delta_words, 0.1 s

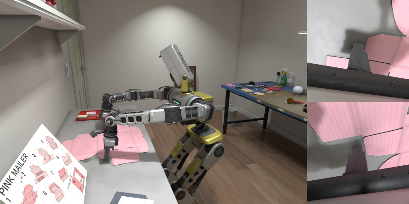R -357 572 1295, -23 97 -6, 26 0 -97, 0. L -256 574 918, -22 97 -6, -26 0 97, 0. Base. Camera 1390, -1 29 96, 100 2 0

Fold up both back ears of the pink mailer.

R right 2 down 6 near 5 open 1 L left 1 down 6 away 5 tipaway 0 B500500500
